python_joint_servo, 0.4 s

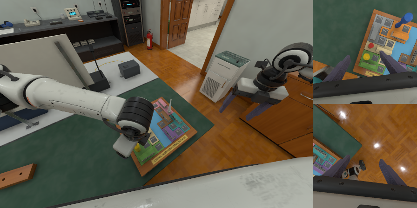R joints 109 87 -109 119 -89 90 -116, 349 -410 947, 0 0 -100, -54 -84 0, 100. L joints 90 13 -98 124 -99 97 -16, 306 56 912, 15 19 -97, 80 -60 0, 100. Torso joints 378. Base. Camera 145 -13 1341, 62 -11 -77, -17 -99 0
right.servo_j([1.907, 1.524, -1.902, 2.080, -1.557, 1.569, -2.022])
right.gripper.move(0.100)
left.servo_j([1.572, 0.225, -1.714, 2.163, -1.720, 1.689, -0.276])
left.gripper.move(0.100)
torso.move(0.378)
base.move(0.000, 0.000, 0.000)

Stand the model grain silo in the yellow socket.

right.servo_j([1.906, 1.524, -1.902, 2.079, -1.558, 1.568, -2.023])
left.servo_j([1.787, 0.536, -1.608, 2.361, -1.487, 1.721, -0.407])
base.move(0.000, 0.000, 0.001)
